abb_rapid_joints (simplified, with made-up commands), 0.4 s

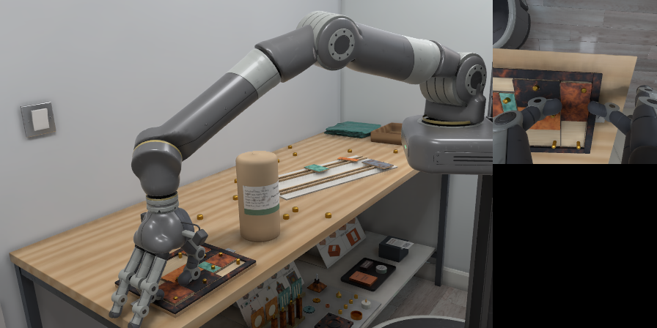R joints -43 68 -10 56 -7 66 -49, 628 450 17, 0 1 -100, 44 90 1, 42, tips 0 -34 158, 30 113 167, 0 32 160, -30 110 168. Torso joints 715. Base. Camera 268 1203 510, 24 -93 -28, -97 -23 -5
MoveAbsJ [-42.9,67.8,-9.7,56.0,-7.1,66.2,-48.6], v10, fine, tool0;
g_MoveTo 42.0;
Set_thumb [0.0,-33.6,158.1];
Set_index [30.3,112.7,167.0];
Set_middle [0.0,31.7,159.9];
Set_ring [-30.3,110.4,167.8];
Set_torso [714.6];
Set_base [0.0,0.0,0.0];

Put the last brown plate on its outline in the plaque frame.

MoveAbsJ [-42.9,67.7,-9.7,56.0,-7.1,66.3,-48.6], v10, fine, tool0;
g_MoveTo 49.5;
Set_thumb [0.0,-37.6,158.1];
Set_index [30.3,112.0,167.1];
Set_middle [0.0,34.8,160.5];
Set_ring [-30.3,113.3,165.9];
